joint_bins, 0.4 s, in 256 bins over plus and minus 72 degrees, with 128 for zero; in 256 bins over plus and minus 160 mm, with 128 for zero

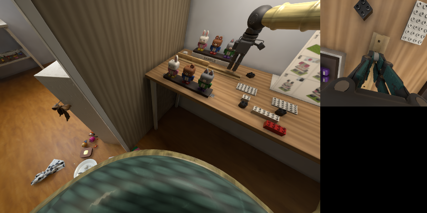R joints 130 36 48 87 -57 -78 -30, 825 -252 816, 0 -1 -100, -92 40 0, 11. Torso joints 313. Base. Head 15 50. Camera 125 19 1157, 62 17 -77, 26 -97 0

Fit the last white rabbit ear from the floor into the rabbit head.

131 125 129 128 131 126 130 0 128 128 128 128 128 128
